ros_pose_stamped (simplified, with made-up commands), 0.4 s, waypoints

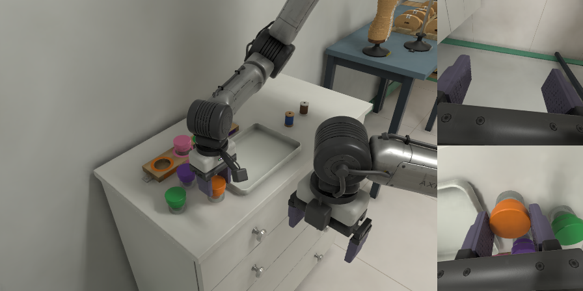R 423 -301 60, 0 0 -100, 100 -3 0, 48. L 448 -15 141, 0 0 -100, 0 100 0, 94. Base. Camera 823 136 618, -55 -57 -61, -69 72 -5
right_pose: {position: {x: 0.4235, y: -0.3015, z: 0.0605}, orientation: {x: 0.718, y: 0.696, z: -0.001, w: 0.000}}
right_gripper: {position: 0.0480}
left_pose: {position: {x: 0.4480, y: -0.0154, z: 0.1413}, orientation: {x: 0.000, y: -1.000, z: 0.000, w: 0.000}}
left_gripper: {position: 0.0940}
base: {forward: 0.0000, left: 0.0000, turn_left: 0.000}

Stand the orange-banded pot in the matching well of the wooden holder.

right_pose: {position: {x: 0.4263, y: -0.3424, z: 0.1083}, orientation: {x: 0.722, y: 0.692, z: -0.001, w: -0.001}}
right_gripper: {position: 0.0401}
left_pose: {position: {x: 0.4482, y: -0.0155, z: 0.1414}, orientation: {x: 0.000, y: -1.000, z: 0.000, w: 0.000}}
base: {forward: -0.0005, left: 0.0000, turn_left: 0.000}
